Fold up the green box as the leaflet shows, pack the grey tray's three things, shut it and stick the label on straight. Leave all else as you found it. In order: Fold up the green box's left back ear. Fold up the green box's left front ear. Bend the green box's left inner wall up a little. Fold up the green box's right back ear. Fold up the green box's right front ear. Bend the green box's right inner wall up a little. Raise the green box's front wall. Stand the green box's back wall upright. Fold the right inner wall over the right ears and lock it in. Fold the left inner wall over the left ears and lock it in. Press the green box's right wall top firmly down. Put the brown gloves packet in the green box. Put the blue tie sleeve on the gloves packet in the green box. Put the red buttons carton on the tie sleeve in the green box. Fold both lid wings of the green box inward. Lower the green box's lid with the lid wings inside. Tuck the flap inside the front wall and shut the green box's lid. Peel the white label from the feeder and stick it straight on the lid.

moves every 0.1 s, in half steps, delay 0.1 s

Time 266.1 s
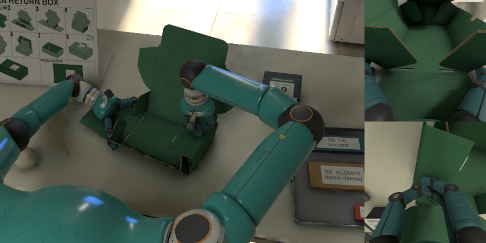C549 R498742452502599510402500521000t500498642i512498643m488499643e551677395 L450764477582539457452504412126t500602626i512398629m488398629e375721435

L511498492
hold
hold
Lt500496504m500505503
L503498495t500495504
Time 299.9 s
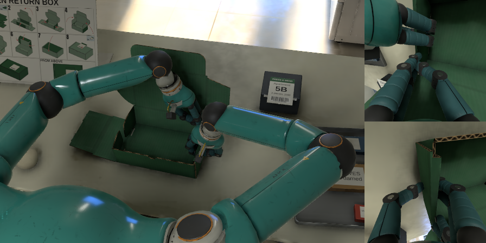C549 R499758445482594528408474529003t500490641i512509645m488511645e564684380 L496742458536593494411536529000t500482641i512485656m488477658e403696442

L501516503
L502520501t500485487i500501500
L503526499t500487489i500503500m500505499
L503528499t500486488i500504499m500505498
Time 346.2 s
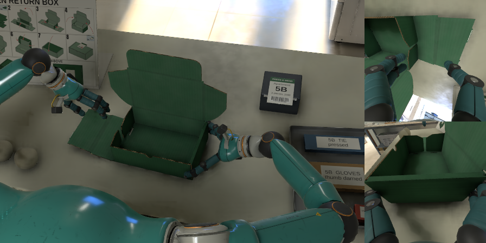C549 R495757447412538528531500595126t500409635i512595633m488588637e568716361 L421738470542591506415537537080t500549646i512452647m488452647e337707426

L534498489
L536500488
L542504487t500496500i500502500m500502500
L547512485t500492500i500504500m500504500
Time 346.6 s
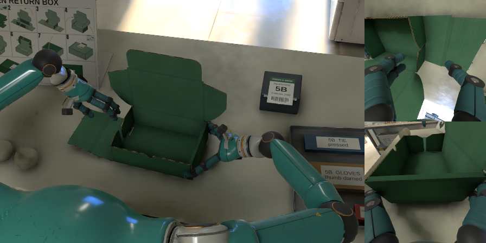C549 R495757447412538528531500595126t500409635i512598632m488588637e568716361 L429737467542591506415537537082t500550646i512451647m488451647e342708429

L547518483t500495500i500505500m500505500
L544522483i500505500m500505500
L540526486501500503500
L535528487502500505500
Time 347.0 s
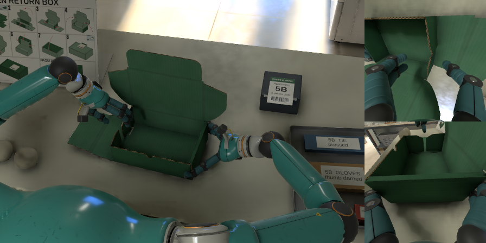C549 R495757447412538528531500595126t500409635i512598632m488588637e568716361 L440742463541591506415536537072t500545646i512456647m488456647e349711431

L523520492503498504500i500502500m500502500
L509510496t500495499i500506499m500506499
L503502499500500500500t500501500i500501500m500501500
Lt500499500i500499500m500499500
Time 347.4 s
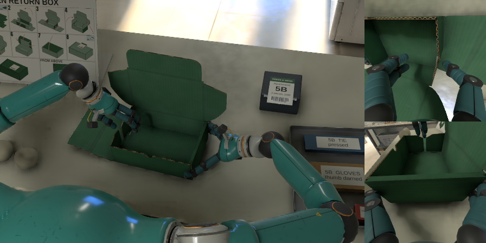C549 R495757447412538529531500595126t500409635i512598632m488588637e568716361 L444745462539592508413534537066t500543646i512460646m488460646e353714433

Lt500501500
L484494507497500501500t500491500i500505500m500505500
L459480520494500503500t500488500i500511500m500511500
L434482532492500502500t500497500i500504500m500504500
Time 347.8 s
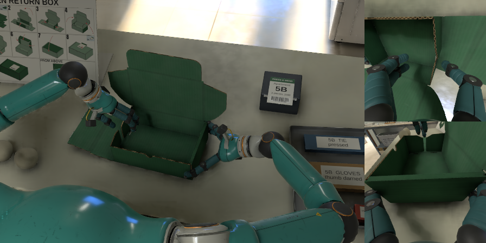C549 R495757447412538529531500595126t500409635i512598632m488588637e568716361 L441744463538592506413534536063t500540646i512460647m488460647e353713433

L419496535490502501500t500498500i500502500m500502500
L410512534488502500500t500498500i500501500m500501500
L408516533488500500500t500491498i500506499m500506499
L416522531490500501500t500497500i500503500m500503500
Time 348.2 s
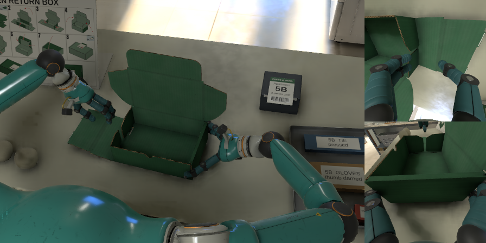C549 R495757447412538529531500595126t500409635i512598632m488588637e568716361 L423744470538593498413536534053t500535646i512465647m488465647e343709429

L428530526493500501500t500496500i500503500m500503500
L445540520496500500500t500502500
L460544514t500501500
L477544508
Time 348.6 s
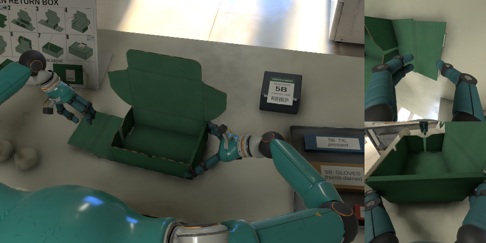C549 R495757447412538529531500595126t500409635i512598632m488588637e568716361 L408751475538592494413538532045t500531645i512469646m488469646e337709425

L494540503
L502530501
Rt500507504i500497502m500488506
L501502498
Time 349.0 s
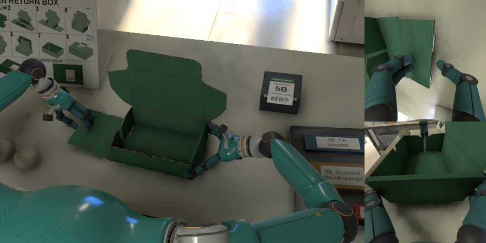C549 R495757447412538528531500595126t500409635i512598632m488588637e568716361 L407759476538592494413538532046t500532645i512469646m488469646e336712423

hold
hold
L504498500496500491500
L508494498493502480500e495504493
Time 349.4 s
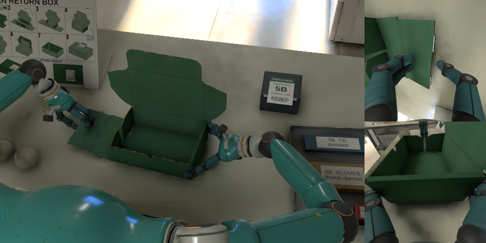C549 R495757447412538529531500595126t500409635i512597632m488588637e568716361 L407759476539592494414539532046t500532645i512469646m488469646e336712423

L512496495492502477500
L515496494495500481500
L517496494494500485500
L517492494496502491500
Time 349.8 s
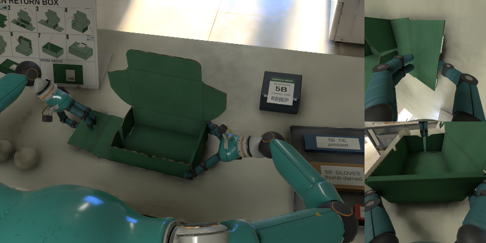C549 R495757447412538529531500595126t500409635i512597632m488588637e568716361 L410757475552585489421553531046t500532645i512469646m488469646e335714421

L516482495498502495500
L514470496
L512464495501500503500
L515464494
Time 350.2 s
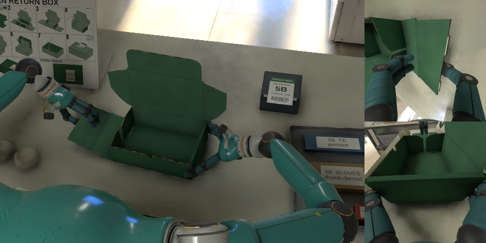C549 R495757447412538529531500595126t500409635i512597632m488588637e568716361 L413753474555583487423556531046t500532645i512469646m488469646e336715422

L522462494502498505500
L527460492504498509500
L536460488505500512500
L543464485505500516500
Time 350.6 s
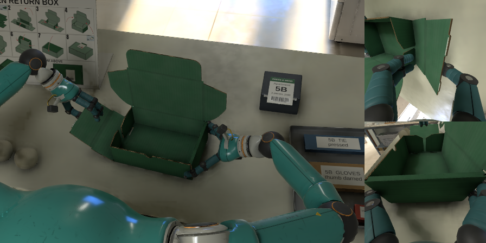C549 R495757447412538529531500595126t500409635i512597632m488588637e568716361 L418744472550586490420550531046t500533645i512469646m488469646e338711425

L551474483505498516500
L559484481506498515500
L560494479510500515500t500499500
L557500480514500512500t500498500
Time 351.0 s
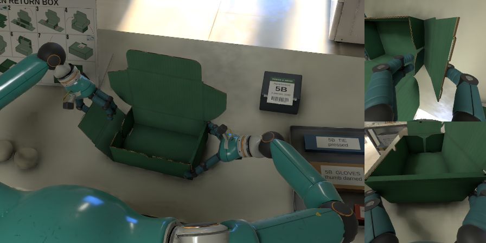C549 R495757447412538529531500595126t500409634i512597632m488588637e568716361 L430739468539592494414539532047t500533645i512469646m488469646e346708431

L550504480514498508500
L548506481513498505500
L541508484510500506500
L533508486507500504500t500498500
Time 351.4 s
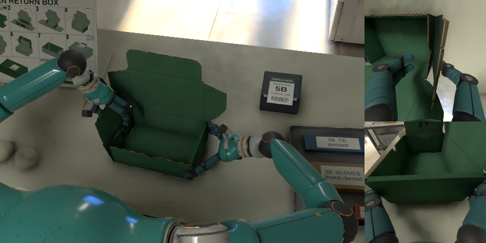C549 R495757447412538529531500595126t500409634i512597632m488588637e568716361 L441740464533594504411529535047t500533646i512469646m488469646e354708435

Ri500499500m500487506 L517506494
L505502498t500498500
hold
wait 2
L477496508500500496500
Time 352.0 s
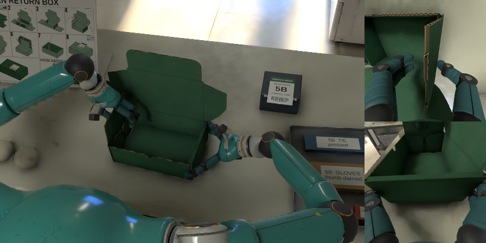C549 R495757447412538529531500595126t500409634i512596633m488587637e568716361 L444741463532595506411528536046t500532646i512469646m488469646e358708436

L452492516498500492500
L438494520495502488500
L435496521496504486500i500503500m500503500
L434500523496502486500t500496499
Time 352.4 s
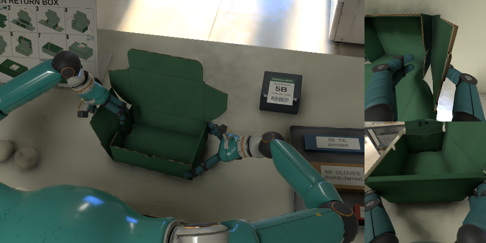C549 R495757447412538529531500595126t500408634i512596633m488587637e568716361 L435740466537593505413533536046t500532646i512469646m488469646e349708433

L434504523495502488500t500491498i500506499m500506499
L435512521495502488500t500486497i500509498m500509498
L437518522495502488500t500490498
L440508521496502491500t500491498i500508499m500508499e464492475
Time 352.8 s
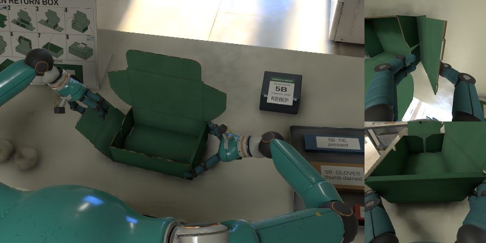C549 R495757447412538529531500595126t500408634i512596633m488587637e568716361 L421741471546589501417543536032t500524644i512475646m488474646e337708425

L445494520498502492500t500500503i500503502m500503502
L453478515499502493500t500501503i500506502m500506502
L461470508501502494500t500500502i500502501m500502501
L469470506502500492500t500497500i500504500m500505500
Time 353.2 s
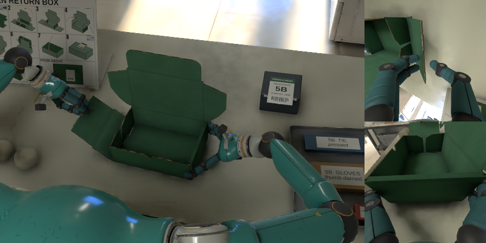C549 R495757447412538529531500595126t500408634i512596633m488587637e568716361 L409739475552585498421549537021t500519645i512481646m488481646e330706420

L472478505502500492500t500496499i500502499m500502499
L471498507499502493500t500498500i500502500m500502500
Rt500509505i500501499m500488506 L473516508498502495500t500496499i500503499m500502499
L485516506t500500501i500501501m500501501
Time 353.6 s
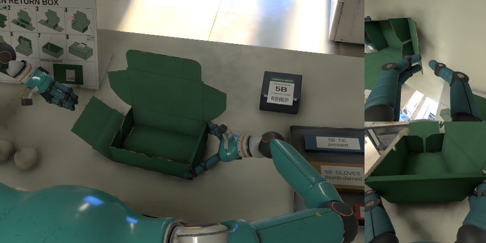C549 R495757447412538529531500595126t500408634i512596633m488587637e568716361 L402735476557582499424553538014t500516645i512484646m488485646e326704417

Lt500496499i500502499m500503499
Lt500501501i500500501m500500501
L500500500
L500504500498500499500
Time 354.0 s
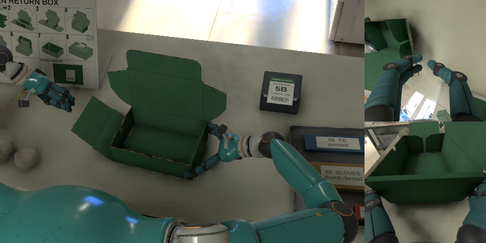C549 R495757447412538529531500595126t500409634i512596633m488588637e568716361 L400737477558581498425554538011t500514645i512486646m488486646e326705416

L503524499499500497500
L506546497498500495500t500501500
L513546493
L520536493499500497500t500504500i500497500m500497500
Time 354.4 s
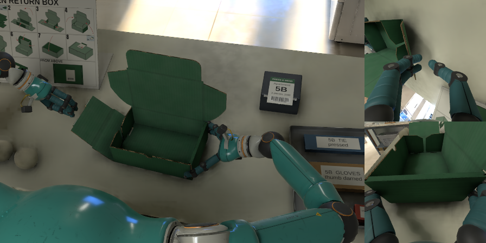C549 R495757447412538529531500595126t500409634i512596633m488588637e568716361 L401744476560580497427557537013t500515646i512486647m488485647e326708415

L525526491t500508500i500491500m500492500
L529516489t500508500i500492500
L523502492501500503500
Ri500502498 L514490496m500496500
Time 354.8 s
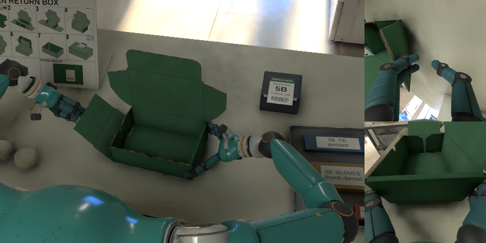C549 R495757447412538529531500595126t500409634i512596633m488588637e568716361 L407748474561579497427557537027t500523646i512479647m488479647e328712415

L511486497503500504500
L511484497502500505500t500503500i500497500m500496500
L511484497500498504500t500509500i500490500m500490500
L511486497503498504500m500491500
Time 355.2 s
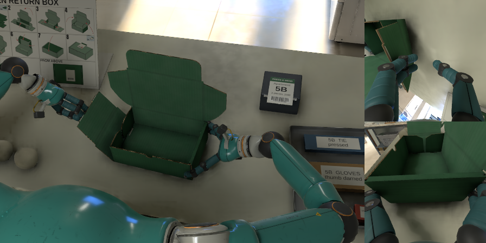C549 R495757447412538529531500595126t500409634i512595633m488588637e568716361 L409745473558581498425554538032t500525646i512476647m488476647e329711417

L511488497503500506500m500492500
L512488495501498507500m500495500
L514490496502498505500
L514490496503498506500
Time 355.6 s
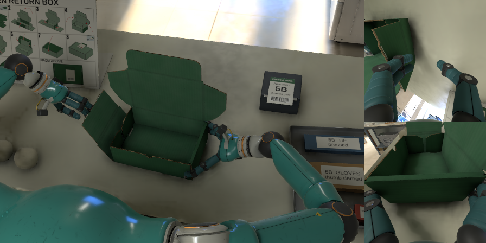C549 R495757447412538529531500595126t500409634i512595633m488588637e568716361 L412743473555584500422551537048t500533646i512468647m488468647e330709419

L515490494502498508500m500498500
L514490496502498508500t500504500i500496500m500495499
L514492496503500506500t500509500i500491500m500488499
L516492495502500505500m500488499
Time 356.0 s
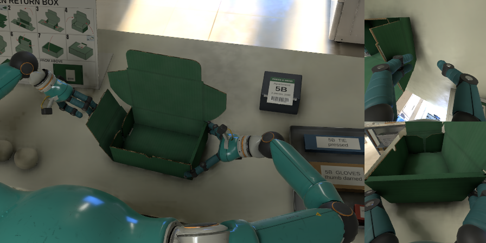C549 R495757447412538529531500595126t500409634i512595633m488588637e568716361 L415741472550587503419545537052t500535646i512466647m488465646e331707421

L516492495502498505500m500489499
L515492494502498505500
L516494493502500505500
L517494494502500505500t500505500i500495500m500494500
